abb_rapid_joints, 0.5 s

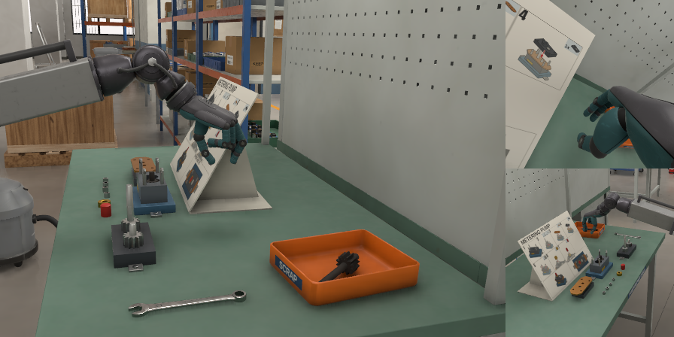R joints -17 104 200 -10 -60 22, 817 226 144, 13 9 -99, 99 -3 13, 30, tips 15 25 122, 24 70 123, 6 70 123, -8 31 79, -18 32 70. Torso joints 513. Base. Camera 848 -760 388, 3 96 -26, 100 -2 3
MoveAbsJ [-17.2,103.9,199.9,-10.5,-60.3,22.2], vmax, fine, tool0;
g_MoveTo 30.3;
Set_thumb [15.0,24.8,122.0];
Set_index [24.2,70.2,123.1];
Set_middle [6.4,69.9,122.8];
Set_ring [-8.4,31.3,78.6];
Set_little [-18.1,32.3,70.4];
Set_torso [512.8];
Set_base [0.0,0.0,0.0];

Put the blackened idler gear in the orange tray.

MoveAbsJ [-23.6,105.8,160.2,-8.2,-66.6,16.0], vmax, fine, tool0;
g_MoveTo 29.9;
Set_thumb [15.0,24.7,122.0];
Set_middle [6.3,70.6,123.4];
Set_ring [-8.4,31.2,78.2];
Set_little [-17.8,32.7,71.1];
